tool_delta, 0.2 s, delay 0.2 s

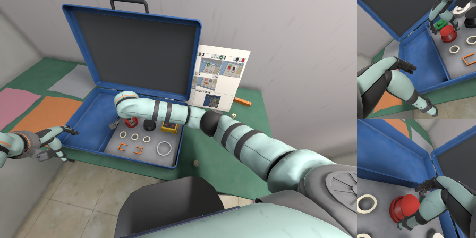R -222 485 310, 1 100 0, -64 0 77, 70, tips 13 -2 105, 18 80 106, 3 80 105. L -357 406 143, 2 99 -10, 18 -10 -98, 81, tips 13 10 103, 18 -89 104, 3 -89 105. Base. Head -12 49. Camera 1324, 3 85 53, 100 -3 0

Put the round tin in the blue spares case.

R500500464500500500501t500500500i500500500m500500500 L500500500500500500500 B500500500
